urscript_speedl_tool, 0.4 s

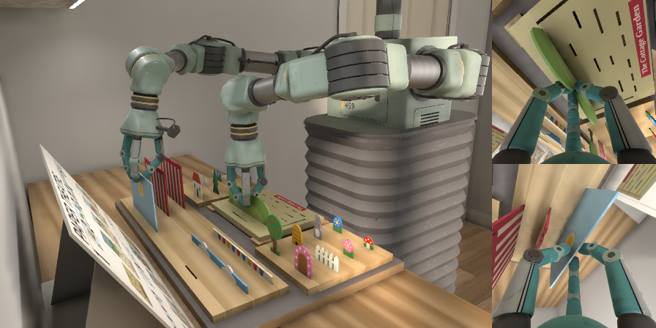R -257 268 855, -18 98 -11, -85 -21 -49, 15, tips 0 -16 146, 13 8 147, -13 8 147. L -12 340 843, 0 100 0, 86 0 50, 1, tips 0 10 147, 6 -5 146, -6 -5 146. Base. Camera 408, -1 28 96, 100 4 0

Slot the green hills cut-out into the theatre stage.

speedl(in_tool([-0.001, -0.001, 0.000, 0.00, 0.00, 0.00]), a=5) # right
rq_move(255) # right
set_thumb([0.000, 0.011, 0.000]) # right
set_index([-0.012, -0.005, 0.001]) # right
set_middle([0.012, -0.005, 0.001]) # right
speedl(in_tool([-0.001, -0.002, -0.003, 0.00, 0.00, 0.00]), a=5) # left
rq_move(238) # left
set_thumb([0.000, 0.022, 0.005]) # left
set_index([0.024, -0.013, 0.006]) # left
set_middle([-0.025, -0.013, 0.007]) # left
set_base([0.000, 0.000, 0.000])
